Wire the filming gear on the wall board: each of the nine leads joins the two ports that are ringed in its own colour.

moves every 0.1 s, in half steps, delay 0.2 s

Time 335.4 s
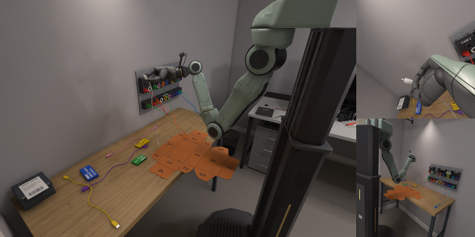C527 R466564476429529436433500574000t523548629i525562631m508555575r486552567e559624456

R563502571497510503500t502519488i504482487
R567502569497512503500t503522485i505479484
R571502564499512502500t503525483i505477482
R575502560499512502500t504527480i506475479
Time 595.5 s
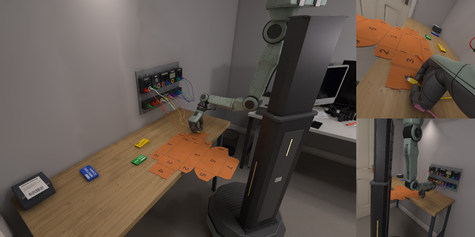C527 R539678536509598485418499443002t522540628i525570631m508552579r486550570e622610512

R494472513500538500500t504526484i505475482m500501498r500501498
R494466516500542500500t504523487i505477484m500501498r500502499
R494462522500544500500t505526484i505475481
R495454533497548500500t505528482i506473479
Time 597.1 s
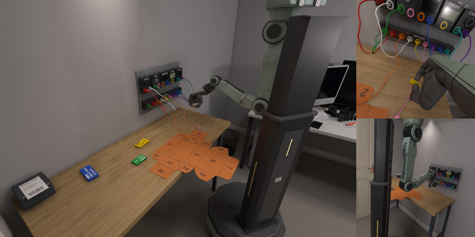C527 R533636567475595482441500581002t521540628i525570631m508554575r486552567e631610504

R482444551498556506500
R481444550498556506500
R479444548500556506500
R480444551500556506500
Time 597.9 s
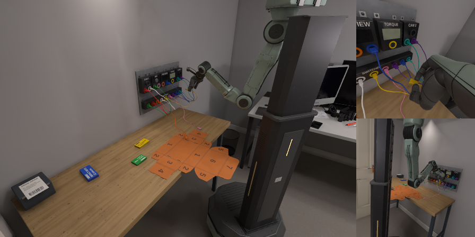C527 R524610591460591510524500597002t522540628i525570631m508554575r486552567e607606518

R455476551502544501500
R449490546500534500500
R450500539500526500500
R456504533501520498500
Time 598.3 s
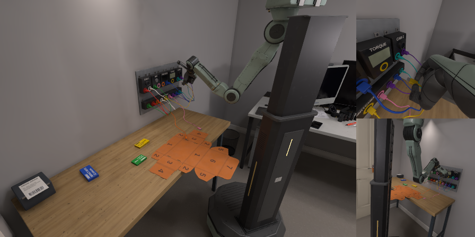C527 R515604602463590523554501584002t522540628i525570631m508554575r486552567e588598527

R465504525501514498500
R481502513502508501500
R495500503
Rt506527484i506474481
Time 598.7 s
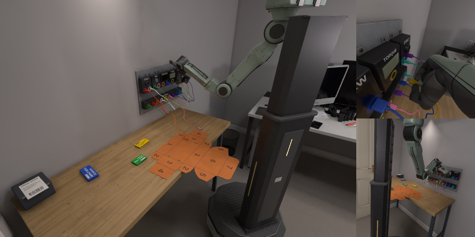C527 R507605608467590528564500577002t522540628i525570631m508554575r486552567e579592531

Rt505523487i505477484m500501499r500500499
Rt504520490i504480487m500501497r500501497
Rt502516492i503484490
Rt502513494i503487492m500500499r500500499
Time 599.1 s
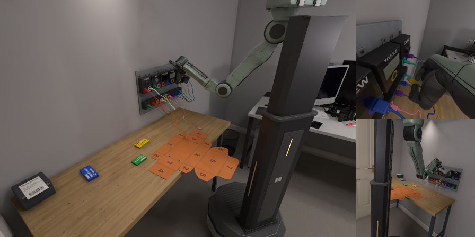C527 R507605608466590528564500577003t524540629i524569631m508554574r486553566e579592531

Ri501486491m500500501r500500501
hold
hold
Rm500500502r500499501
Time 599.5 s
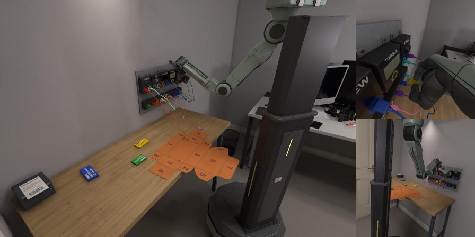C527 R507605608466590528564500577002t523540628i528569631m508555574r486553566e579592531

hold
hold
R499500502498500499500
R489498509495500493500
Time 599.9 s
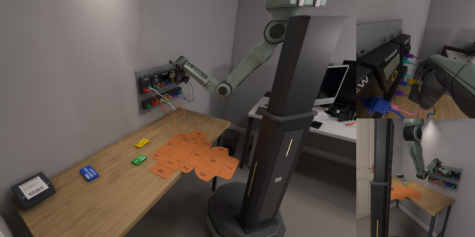C527 R507605608466590528564500577002t524540628i528569631m508555575r486552567e580592531

R480498517492502488500
R474496520489502485500t503514493i499485490
R474496520489500485500t504513494i499486491
R481498516494500492500t504516492i500484489
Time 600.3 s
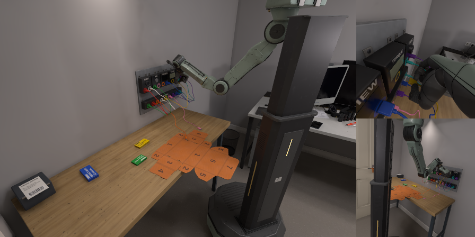C527 R504605611474594523565499576002t524540628i529569631m508555576r486552567e573586535

R489498509i499484489
Rt502513494i501487492
hold
R500500500
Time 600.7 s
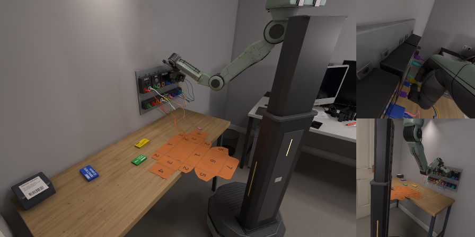C527 R501605613477595521565499576003t526539629i524569630m508555576r486552567e569582537

hold
hold
hold
hold
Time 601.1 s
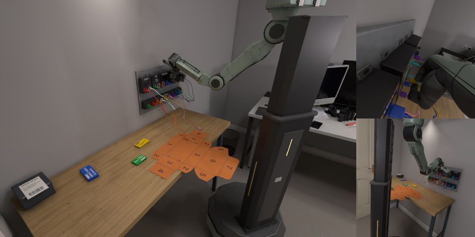C527 R501605613477595521565499576003t526539629i524569631m508555576r486552567e569582537

hold
hold
hold
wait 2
R495498496
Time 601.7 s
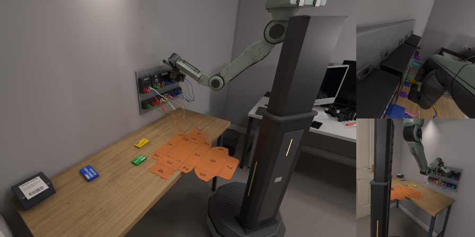C527 R501605613477595521565499576003t526539629i524569631m508555576r486552567e569582537

R491498495
R491498498
hold
R496500502t500514493
R496500505
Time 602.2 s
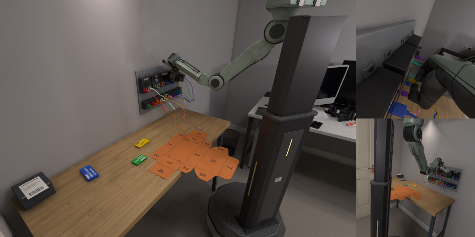C527 R499605612477595521565499576003t526539629i524569631m508555576r486552567e568581537

R497498503
R497498503t500515492i503486491
R496498505t501518490i504483489
R496496505t502521488i505481487
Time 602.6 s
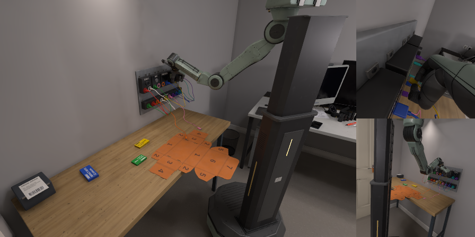C527 R499605613477595521565499576003t525540629i524569631m508555576r486552567e567581538

R496494502t503524486i505478485
R496494502t503527484i506476482
Rt503529482i506473480
hold
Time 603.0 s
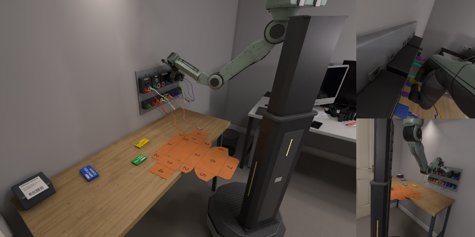C527 R499604613477595521565499576003t524540629i524569631m508555576r486552567e567580538

hold
hold
hold
hold
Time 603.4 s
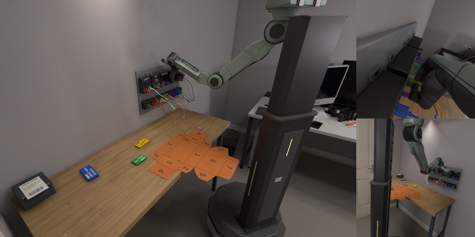C527 R499604613477595521565499576003t524540629i525569631m508555576r486552567e567580538

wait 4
R495498503500502500500
R492498503
R490496505500502500500
R489496506499502502500
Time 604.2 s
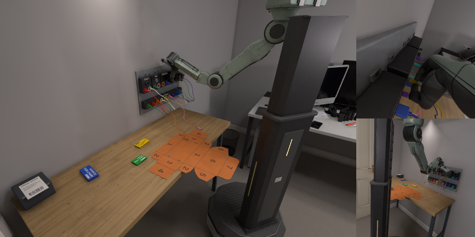C527 R498603613477595521566499576003t524541629i525570631m508555576r486552567e566580538

R486496507499502502500
R485498508
R485498508
R484498510
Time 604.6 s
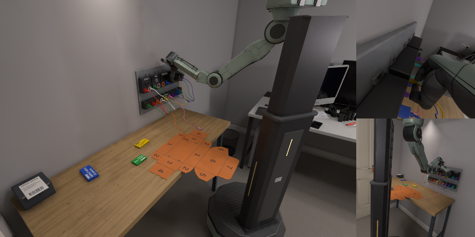C527 R498603613478595521567500574002t523541629i524570631m508555576r486552567e565578539

R481498510
R480498511
R481500510
R483498507
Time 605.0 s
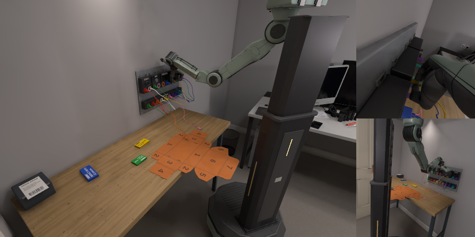C527 R497603614478595521567499574002t522541628i525570631m508555576r486552567e564577539

hold
R486498504
hold
hold
hold
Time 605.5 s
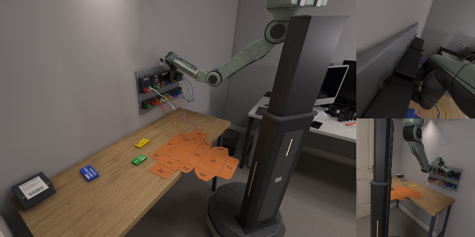C527 R496603615478595521567499574002t521541628i525570631m508555576r486552567e564577540

R489498501
R493498499
R493498499500490500500
R493498502500482500500
R490498502499486502500
R487498502
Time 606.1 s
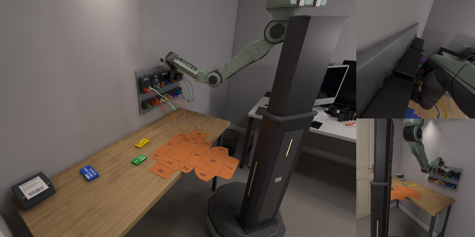C527 R496603615477595521564499577002t522541628i525570631m508555576r486552567e566579539

R486498504
R483498504
R482498506
R481498507
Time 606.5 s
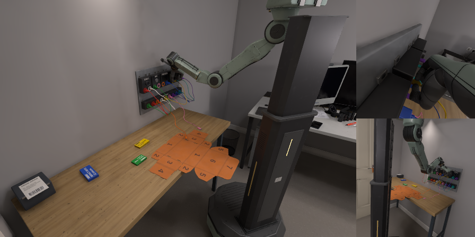C527 R496603615476595520561499579002t522541628i524570631m508555576r486552567e566579539

R478500507
R478500507
R478498507
R476498506500496503500
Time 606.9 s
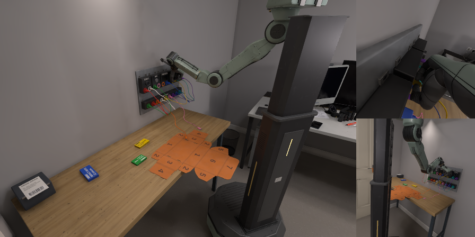C527 R496603616476595520561499579002t520541628i524570631m508555576r486552567e565578540

hold
hold
hold
hold
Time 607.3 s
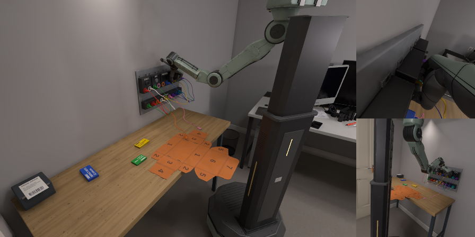C527 R495603617475595520561500579001t519542627i524570631m508555576r486552567e565578540

hold
R490498499500498500500t507524486i506474482
R497500497500500500500t503511494i502487493
R498502499t499500500i500499500
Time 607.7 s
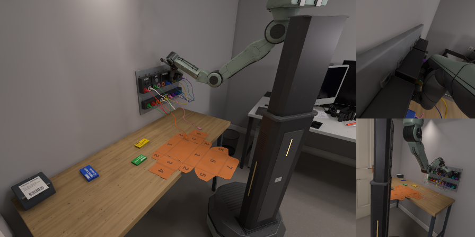C527 R495603617475595519561500579001t519542627i524570631m508555576r486552567e566578540

R497500497t500499500i500501500
R498496496
R505492494500498500500t500499500i500500499
R524496484503498505500t500498499i500501499
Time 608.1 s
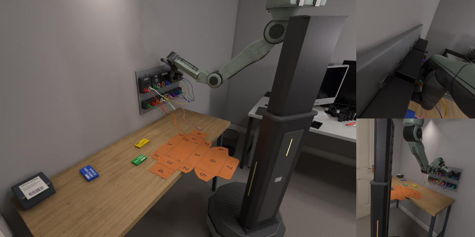C527 R495603616474595520561500579004t518541628i524572632m508555576r486552567e566579540

R542500476508500509500t501495500i500504499m500499502r500499502
R537508479509500511500t502495500i500505499m500498507r500498506
R518512489508498509500t503497501i500502500m500498509r500497509
R503510497505498507500t502500501m500498509r500498508
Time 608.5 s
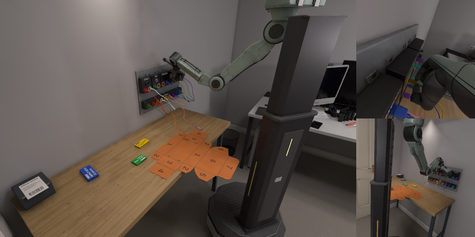C527 R501602613470593523560500580008t519537627i524575631m508554577r486551568e573587535

Ri500499500m500500507r500499506
Rr500500504
Rt501501500m500501503
hold
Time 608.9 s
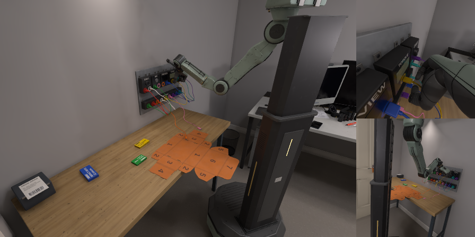C527 R501604612466590525560500580009t522536628i524576631m508552588r486548578e576589534

hold
R497500500t500502500i500496500
R496498499t500504500i500495500
Ri501495500
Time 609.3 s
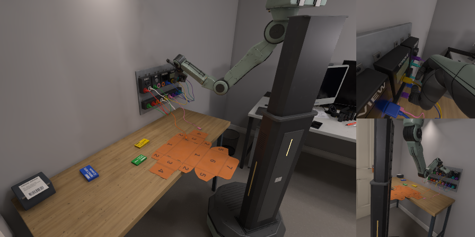C527 R502604612466590525560500580008t522537628i524576631m508553590r486548579e575589534

Ri501495500
Rt500502500i501495500
Rt500502500i500495500
Rt500503500i500495500
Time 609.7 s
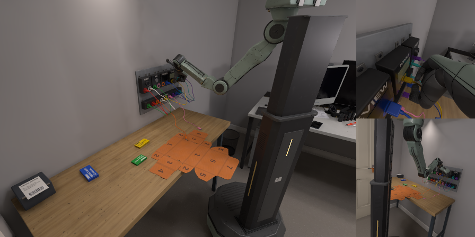C527 R501604612466590525560500580001t522541629i525569631m508553590r486548579e575589534

R499500502t500504500i500495500
R497500503t500504500i501495499
R493500505t500504500i501495499
R491500508t500505500
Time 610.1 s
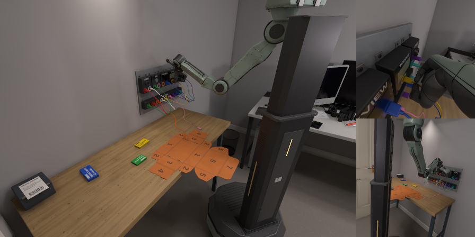C527 R501604612466591525560500580000t522544629i525564631m508553590r486548579e575588534

R489500509t501500499i500499499
R486500509t502511494i502489493m500500498r500500499
R484500510t504522486i505478484m500499496r500500496
R481498513t506530479i507472477
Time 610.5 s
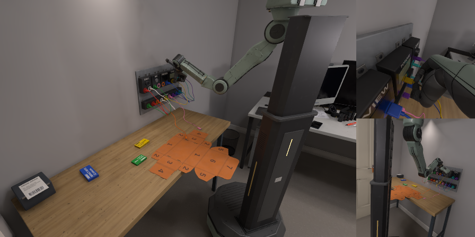C527 R501604613466591525560500580000t521545629i525563631m508553590r486548579e574588535

R478496513t506528481m500500496r500500496
R478496513i506474479m500500496r500500497
Rm500500496r500500497
Rm500500496r500501497
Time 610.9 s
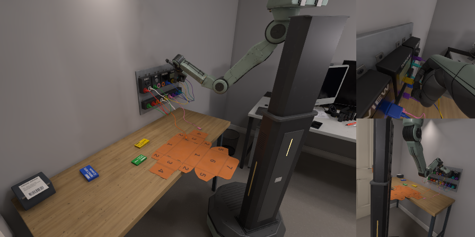C527 R501604613466591525560500580000t521549627i525561629m508552585r486548575e574587535

Rm500500496r500501497
R480496511
R489498506t504518488i504483487m500500501r500499501
R500500500500500500500t502500498i500502497m500501505r500499506
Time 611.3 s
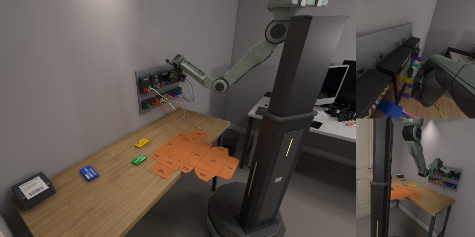C527 R501604613466591525560500580000t521549627i525561630m508552580r486549571e574587535

R501502498t501487503i498516501m500500505r500499507
R503498500t501484502i497519501r500500507
R515482492498498499500t501483503i497518501m499500503
R527470481498494499500t500493500i499507500m499500506
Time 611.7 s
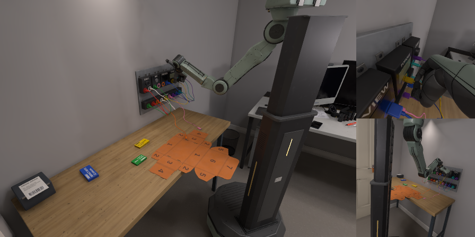C527 R500604613466590526560500580000t522543628i524570629m509552584r486548577e575588534

R542474470500484500500t500499500i500500501
R555486461498472499500t500502500i500497501
R563492454498466499500i500498500
R570492450500460497500
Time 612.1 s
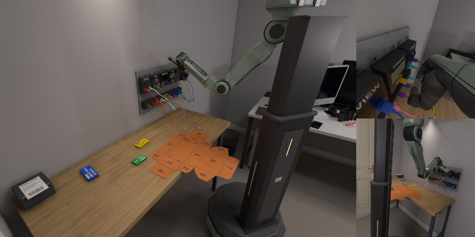C527 R508599608464591522553500585015t522533629i523581631m508552589r486548580e583594531

R570500447500456497500
R561516445498450496500
R549532447498446493500
R535546451498444493500
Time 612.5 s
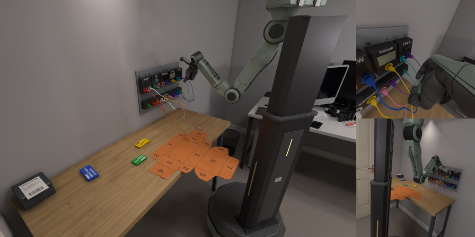C527 R523599596460591510523500597013t522534629i523579630m508552590r486548580e601604524

R524556454498444493500
R520560456501444493500
R520560456502444494500
R520562456502446494500
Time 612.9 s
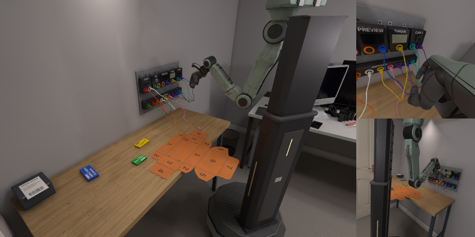C527 R530609584465594493480500598013t522534629i523579630m508552590r486548580e617609516

R518564458502446494500
R516566461501444496500
R512566462501444496500
R509570463503444497500
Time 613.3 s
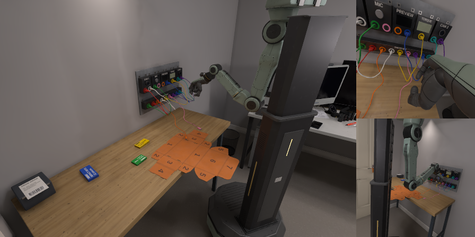C527 R535623574475595482441500581013t522534629i523579630m508552590r486548580e626610509

R507572464504444498500
R506574466504444498500
R505576467503446497500
R502576467504446498500
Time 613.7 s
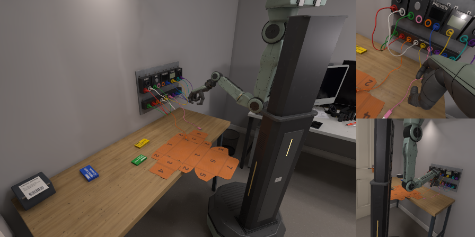C527 R537639565487596477412500548013t522534629i523579630m508552590r486548580e629610507

R502574467504444498500
R502570467503444500500
R502562473503448500500
R500548484502456501500
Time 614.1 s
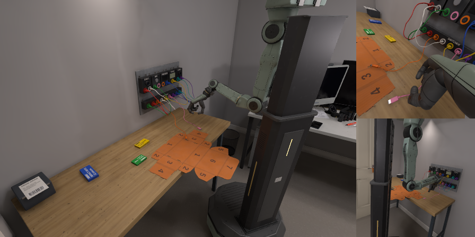C527 R538656558498597476400500508013t522534629i523579630m508552590r486548580e626610511

R499532492499460502500
R498524499497464500500
R499522502497466497500
R500520500497466497500
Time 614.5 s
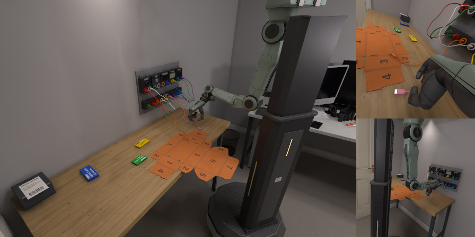C527 R539666555506597477403499474013t522534629i523579630m508552590r486548580e620609517

R498518499498468499500
R498518499498472499500
R500512500498478499500
R499506502
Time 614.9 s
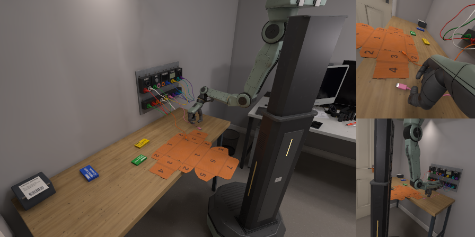C527 R539670555513597478413500450013t522534629i523579630m508552590r486548580e612607525

R500502500500498500500
hold
hold
R513506488500488500500
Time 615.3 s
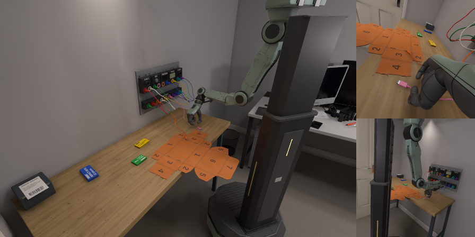C527 R539672555515597478417500444013t522534629i523579630m508552590r486548580e611606526

R524516476500476500500
R524524476500476500500
R520528480500482500500
R510528488
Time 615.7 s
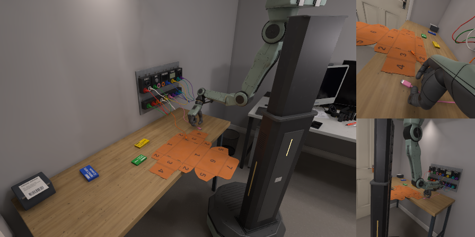C527 R542674551517597480424500435013t522534629i523579630m508552590r486548580e611606525

R503526497500498500500
R499514502
R500510500t499499500
Rt499503499i500496499m500500498r500500498
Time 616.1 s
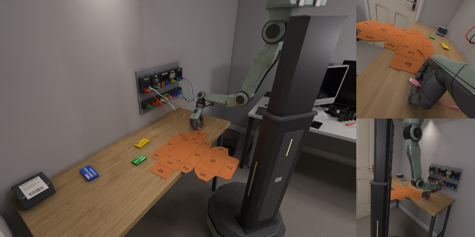C527 R544679549518597481428500431013t523534628i523579630m508552590r486548580e611606525

Rt499506498i501493498m500500496r500500496
Rt500512497i502488496
Rt501520492i503481491m500500496r500500496
Rt503525488i505476487m500500496r500500497
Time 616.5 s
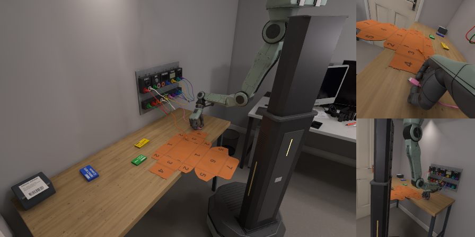C527 R544679549517597481428500431007t523537626i524575629m508552587r486548577e611606525

Ri505477487r500500497
Rt503524486i505475485m500500496r500501497
Rt504525485i506473484m501500496r500501497
Ri506473483r500501497
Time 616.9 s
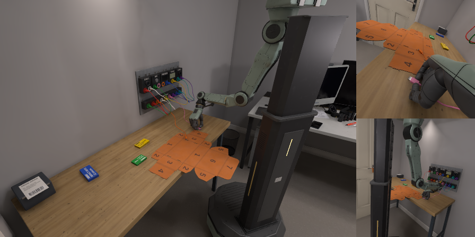C527 R544679549517597481428499431001t523543627i524574629m508552582r486549573e611606525

Rm500500497r500501497
hold
R503508500500502497500m500501498r500501498
R500500503500512497500
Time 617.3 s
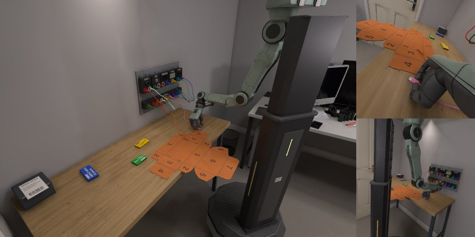C527 R544679549517597481428500431001t523543627i524573630m508552578r486550569e611606525

R496490507500524500500
R494480510500534500500m500501499r500501499
R492470512500538500500t503522486i505476485m500501498
R489466509500542500500t503520487i505478486
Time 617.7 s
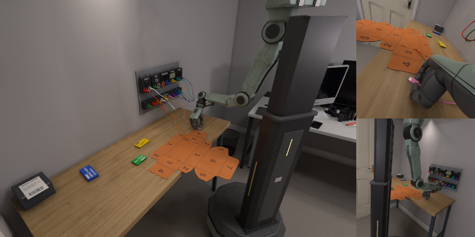C527 R543678550516597479420500440001t523543628i524573630m508553577r486551568e614607523

R484460510500548500500t503523485i505476484
R478452507500552500500t504526482i506474481
R475446505499556502500m500500501
R473444503497558500500t504529481i506471480
